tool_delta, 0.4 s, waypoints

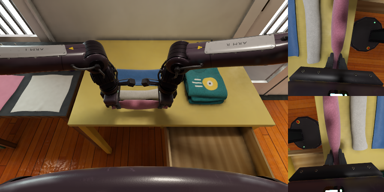R 75 553 323, -11 99 1, 0 -1 100, 14. L -117 554 321, 10 99 0, 0 0 -100, 15. Base. Head 0 56. Camera 1416, 0 83 55, 100 0 0

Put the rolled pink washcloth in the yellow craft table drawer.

R434496477500500500495 L569503492500500500495 B500500500
